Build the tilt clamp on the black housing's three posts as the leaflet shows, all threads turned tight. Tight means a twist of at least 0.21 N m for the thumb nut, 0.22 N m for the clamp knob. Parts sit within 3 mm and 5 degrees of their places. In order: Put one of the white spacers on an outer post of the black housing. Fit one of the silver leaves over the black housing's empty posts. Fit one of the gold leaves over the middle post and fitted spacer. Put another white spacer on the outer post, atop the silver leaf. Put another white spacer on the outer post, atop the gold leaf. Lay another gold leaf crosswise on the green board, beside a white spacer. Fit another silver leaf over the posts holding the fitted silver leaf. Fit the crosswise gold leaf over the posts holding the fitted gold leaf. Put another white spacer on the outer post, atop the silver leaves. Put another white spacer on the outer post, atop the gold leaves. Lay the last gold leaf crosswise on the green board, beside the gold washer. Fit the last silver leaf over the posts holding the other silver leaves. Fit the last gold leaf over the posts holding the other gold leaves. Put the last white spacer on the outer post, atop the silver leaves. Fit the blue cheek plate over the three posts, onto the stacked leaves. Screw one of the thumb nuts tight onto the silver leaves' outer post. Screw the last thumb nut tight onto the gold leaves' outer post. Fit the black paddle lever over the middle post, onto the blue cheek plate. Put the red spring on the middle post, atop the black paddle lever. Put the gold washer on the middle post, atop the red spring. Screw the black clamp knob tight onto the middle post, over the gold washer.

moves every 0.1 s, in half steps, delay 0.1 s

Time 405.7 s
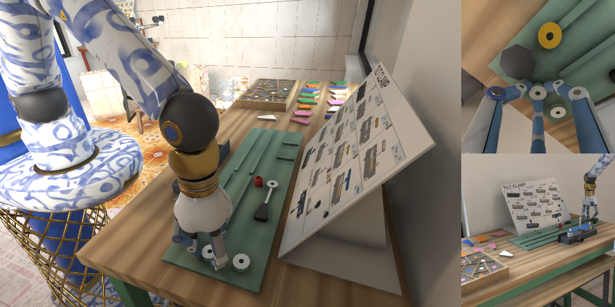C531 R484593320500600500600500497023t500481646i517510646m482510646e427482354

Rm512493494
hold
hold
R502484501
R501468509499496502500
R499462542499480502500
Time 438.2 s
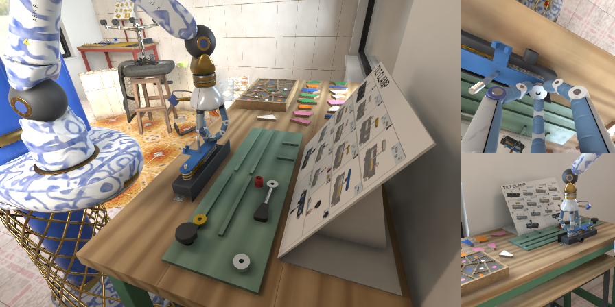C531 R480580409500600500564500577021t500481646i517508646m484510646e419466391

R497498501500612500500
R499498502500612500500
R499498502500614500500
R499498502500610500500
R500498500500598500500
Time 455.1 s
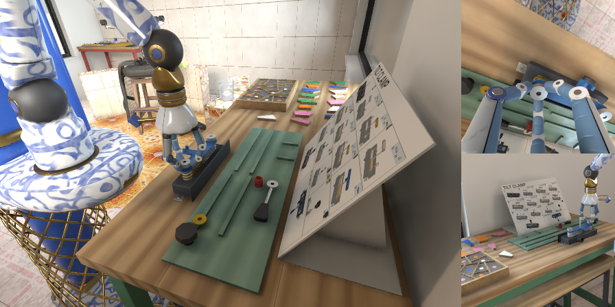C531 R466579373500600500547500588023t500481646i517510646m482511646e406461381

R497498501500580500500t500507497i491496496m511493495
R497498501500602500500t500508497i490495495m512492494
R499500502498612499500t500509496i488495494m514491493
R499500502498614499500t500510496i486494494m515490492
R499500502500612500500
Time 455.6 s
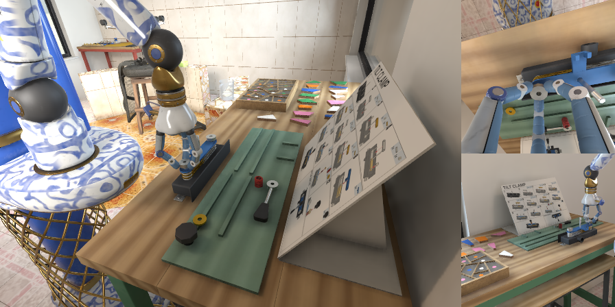C531 R466579374500600500595500532023t500482646i517509646m483512647e406461383

R499500502500614500500
R499500502501614498500m514489493
R500500500501614498500
R500500500500614500500
R500500500500612500500i485495493m514489492
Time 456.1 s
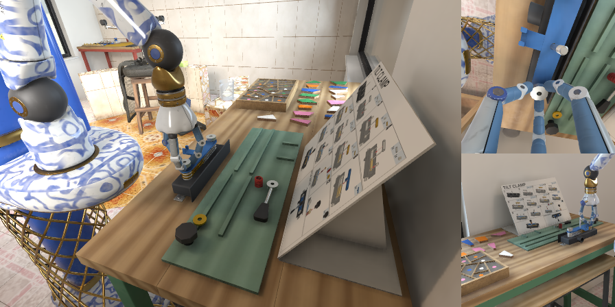C531 R466579374500600500574500433023t500482646i518509646m483512647e407461385

R500500500498612499500
R500500500498616499500
R500500500500616500500
R500500500500612500500
R498500499500614500500
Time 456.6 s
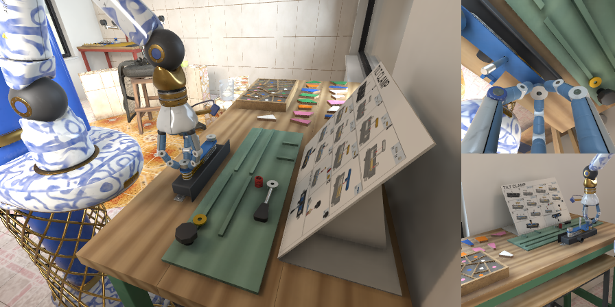C531 R467579374500600500468500405023t500482646i518509646m483512647e408461388

R498500499498616499500
R498500499498612499500i484497493m513488492
R498500499500608500500t500507497i488497495m510491495
R498500499500590500500t500503499i496499499m504497499
R497500501500562500500t500499500i501500500m500501500
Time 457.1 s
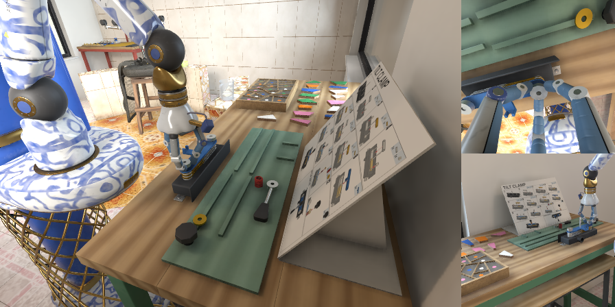C531 R467579374500600500404500471023t500481647i518509646m483511646e409461390

R497500501500512500500m499501500
R496500500500464500500t500499500i501502500m498501500
R497498501500422500500t500499500i501502500m498501500
R497494501500398500500t500495499i505504500m495503500
R498492499500390500500t500494499m496502500
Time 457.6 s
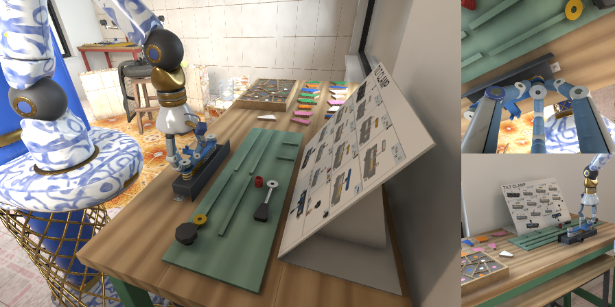C531 R466579374500600500409500458029t500478647i520510647m481513647e408461390

R501492498500388500500t500495500i503503500m496501500
R503492499500388500500t500498500
R500494500499386502500
R500498500499386502500
R500500500502388501500
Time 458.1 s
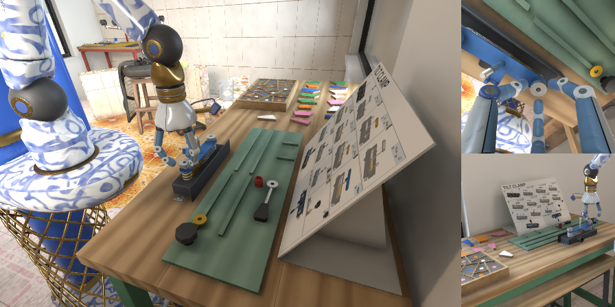C531 R466577374500600499482499402038t500473647i524514647m477514647e406461388

R500500500502388501500
R500500500500388500500
R500500500500388500500
R500500500499388502500
R500500500501386503500
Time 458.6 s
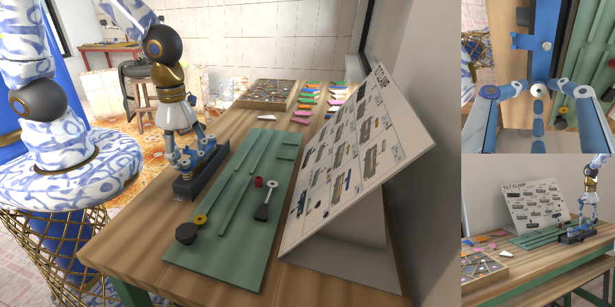C531 R466577374500600499583499444038t500473647i524514647m477514647e406461386

R500500500502386501500
R501498498500388500500
R500498500500388500500
R500500500499388502500
R498500499499388502500
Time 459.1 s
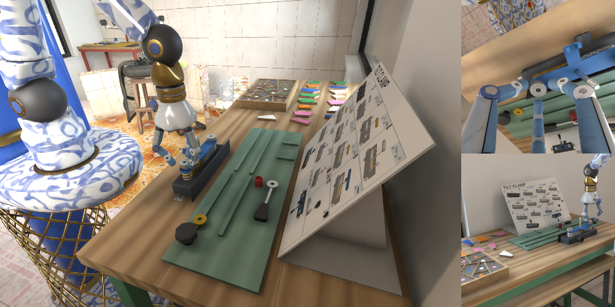C531 R466577374500600500593500536038t500473647i524514647m477514647e405461384

R500500500502390501500
R500500500502388501500
R500500500500388500500
R500500500500388500500
R500502500499388502500
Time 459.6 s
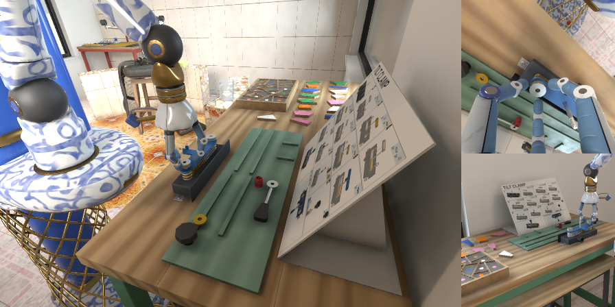C531 R466577374500600500515500599038t500473647i524514647m477514647e405461382

R500506500499388502500
R501508498500388500500
R498508499500392500500t500503500i497499500m503498500
R498504499500412500500t500505500i495497500m505497500
R500500500500438500500
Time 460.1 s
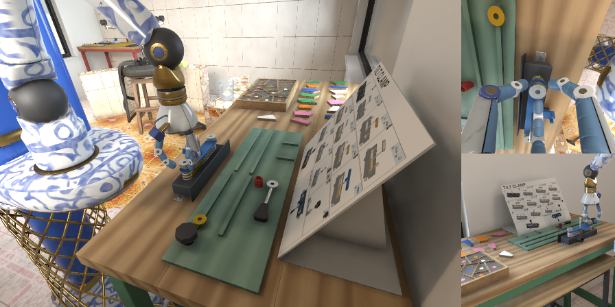C531 R466578374500600499421500562038t500473647i523514647m477514647e405461378

R500500500500466500500t500505500i495497500m505497500
R500500500500488500500t500505500i495497500m505497500
Rt500501500i495497500m503498500
Rt500499500i498499500m501499499
R500500500500506500500t500505498i495497497m507496496
